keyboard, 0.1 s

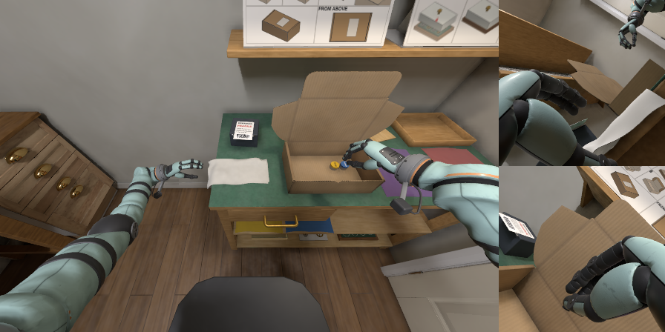R 264 337 284, -21 86 45, -38 -50 78, 1, tips 12 33 104, 18 46 105, 3 47 105. L -204 527 385, 88 45 16, -45 89 -3, 62, tips 13 -2 105, 18 -77 106, 3 -77 106. Base. Head 0 43. Camera 536, 0 79 62, 100 0 0

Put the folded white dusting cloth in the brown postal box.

R> x1 L> d7 f3 w1 i1 q1 l1 x2 thumb 0 -3 0 index 0 1 0
